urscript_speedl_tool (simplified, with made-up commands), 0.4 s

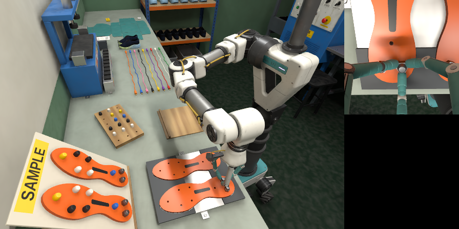R 199 653 363, 0 100 0, 26 0 97, 12, tips 0 -12 199, 11 7 199, -11 7 199. Base. Camera 1529, 1 67 74, 100 -2 0

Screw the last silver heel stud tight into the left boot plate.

speedl(in_tool([0.001, 0.000, 0.003, 0.00, 0.00, 2.08]), a=5)
rq_move(255)
set_thumb([0.000, 0.000, 0.000])
set_index([0.000, 0.000, 0.000])
set_middle([0.000, 0.000, 0.000])
set_base([0.000, 0.000, 0.000])
